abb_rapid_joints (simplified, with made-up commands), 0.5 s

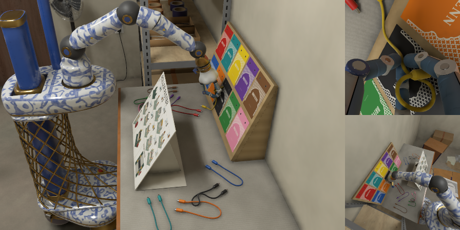R joints 25 52 18 78 -17 31 -3, 698 -136 106, 37 -1 -93, 93 0 37, 3, tips 0 -10 145, 9 5 145, -7 4 144. Torso joints 583. Base. Camera 328 -1496 963, 10 81 -57, 99 -12 -1
MoveAbsJ [24.8,51.9,18.1,77.5,-16.6,31.5,-3.1], v10, fine, tool0;
g_MoveTo 2.9;
Set_thumb [0.0,-10.4,145.5];
Set_index [8.9,5.4,145.0];
Set_middle [-6.5,3.8,143.9];
Set_torso [583.3];
Set_base [0.0,0.0,0.0];

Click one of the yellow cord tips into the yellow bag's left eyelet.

MoveAbsJ [24.7,53.8,16.6,80.9,-17.2,26.0,-2.7], v80, fine, tool0;
g_MoveTo 4.3;
Set_thumb [0.0,-10.0,146.0];
Set_index [9.1,5.4,146.1];
Set_middle [-9.1,5.8,145.6];
Set_base [0.1,-0.1,0.0];
